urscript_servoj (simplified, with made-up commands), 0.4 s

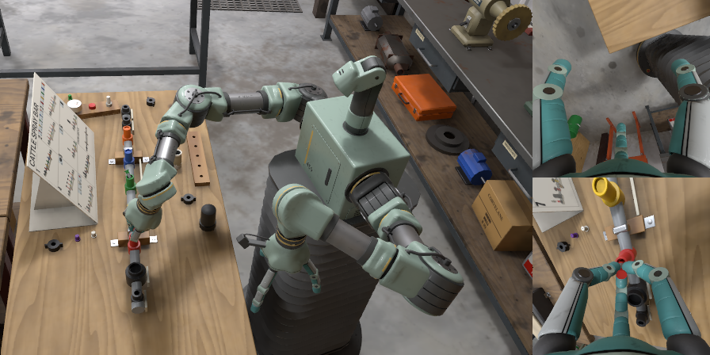R joints 100 5 -106 70 -128 109 86, 605 -58 1009, 18 -28 -94, -50 79 -34, 5, tips 0 -10 147, 9 5 146, -9 6 146. L joints 143 58 -115 111 -103 125 -85, 381 328 1214, 0 0 -100, 0 -100 0, 142, tips 0 82 147, 71 -41 147, -71 -41 147. Torso joints 398. Base. Camera 768 855 2154, -36 -61 -70, -91 39 13
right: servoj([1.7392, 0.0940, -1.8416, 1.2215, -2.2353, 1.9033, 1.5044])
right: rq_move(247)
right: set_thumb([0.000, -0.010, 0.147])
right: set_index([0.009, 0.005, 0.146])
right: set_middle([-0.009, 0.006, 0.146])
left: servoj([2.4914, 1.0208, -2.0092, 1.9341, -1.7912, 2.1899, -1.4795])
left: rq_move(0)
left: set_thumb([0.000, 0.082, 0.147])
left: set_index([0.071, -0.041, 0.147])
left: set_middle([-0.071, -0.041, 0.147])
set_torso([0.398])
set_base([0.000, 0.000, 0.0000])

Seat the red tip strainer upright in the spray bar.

right: servoj([1.7000, 0.1697, -1.7359, 1.1410, -2.1088, 1.8658, 1.3721])
right: rq_move(255)
right: set_thumb([0.000, -0.002, 0.142])
right: set_index([-0.001, 0.000, 0.141])
right: set_middle([0.002, -0.002, 0.140])
set_base([0.000, 0.000, 0.0001])
